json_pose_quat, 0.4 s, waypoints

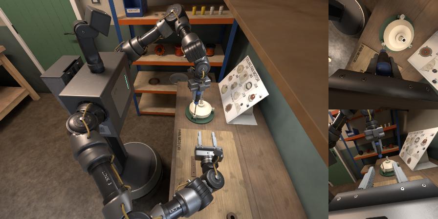R 550 -149 1011, 0 100 -1, 100 0 0, 50. L 520 104 1018, 1 0 -100, 93 36 1, 29. Base. Camera 421 -573 1628, -10 68 -73, 99 10 -4
{"right": {"position": [0.550, -0.149, 1.011], "rotation": [0.499, -0.501, -0.502, -0.498], "gripper": 0.050}, "left": {"position": [0.520, 0.104, 1.018], "rotation": [0.003, 0.566, 0.824, 0.002], "gripper": 0.029}, "base": [0.000, 0.000, 0.000]}

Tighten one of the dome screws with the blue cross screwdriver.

{"right": {"position": [0.551, -0.149, 1.011]}, "left": {"position": [0.519, 0.104, 1.017], "rotation": [0.001, 0.865, 0.502, 0.003], "gripper": 0.000}}
